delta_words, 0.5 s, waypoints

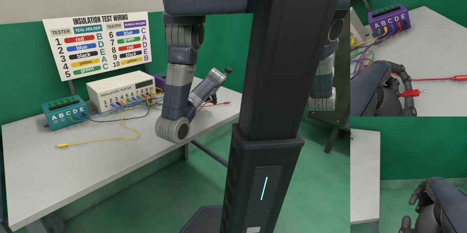R 553 377 1074, -40 91 -6, -14 0 99, 12, tips 17 28 106, 17 66 108, 6 43 74, -10 40 66, -21 39 59. L 169 480 966, 34 91 23, 58 -1 -81, 0, tips 17 -35 106, 23 -56 107, 6 -43 64, -10 -40 57, -21 -41 52. Base. Camera 532, -2 50 87, 100 3 0

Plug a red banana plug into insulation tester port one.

R away 1 open 1i500500500m500500499r500500500l500500500 L left 148 up 13 near 53 tipnear 2 ccw 36 tipright 2t504479486i500519486m500499499r500498499l500500500 B500500500
